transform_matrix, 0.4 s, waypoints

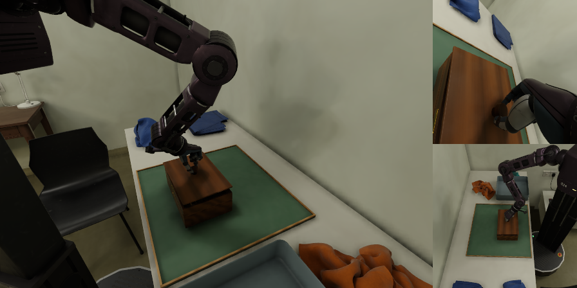R 289 -299 136, -2 -26 -97, 100 -10 1, 13, tips 12 22 104, 13 56 105, 5 38 53, -9 35 47, -18 35 43. Base. Camera -273 -538 573, 84 23 -49, 25 -97 -3
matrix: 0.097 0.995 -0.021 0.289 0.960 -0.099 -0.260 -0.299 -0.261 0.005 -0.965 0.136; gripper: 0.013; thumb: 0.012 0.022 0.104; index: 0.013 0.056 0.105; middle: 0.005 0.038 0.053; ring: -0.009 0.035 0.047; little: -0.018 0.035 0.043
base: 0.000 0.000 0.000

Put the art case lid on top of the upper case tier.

matrix: 0.094 0.995 -0.024 0.289 0.963 -0.097 -0.253 -0.300 -0.254 0.001 -0.967 0.135; gripper: 0.000; thumb: 0.014 0.034 0.101; index: 0.015 0.044 0.102; middle: 0.005 0.037 0.053; little: -0.018 0.035 0.042
base: 0.000 0.000 0.001
